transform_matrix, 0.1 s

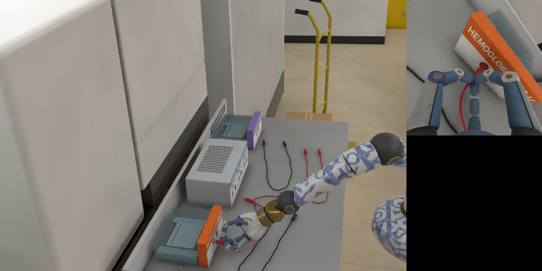R 690 361 48, 78 20 -59, 32 -94 11, 4, tips 0 -10 133, 7 4 132, -10 7 133. Base. Camera 326 1571 1109, 28 -84 -47, -96 -28 -7
matrix: 0.536 0.325 0.779 0.690 0.281 -0.939 0.198 0.361 0.796 0.113 -0.595 0.048; gripper: 0.004; thumb: 0.000 -0.010 0.133; index: 0.007 0.004 0.132; middle: -0.010 0.007 0.133
base: 0.000 0.000 0.000

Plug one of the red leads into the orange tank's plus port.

matrix: 0.536 0.325 0.779 0.692 0.281 -0.939 0.198 0.361 0.796 0.113 -0.595 0.048; gripper: 0.000; thumb: 0.000 -0.005 0.129; index: 0.002 0.001 0.127; middle: -0.001 0.001 0.127
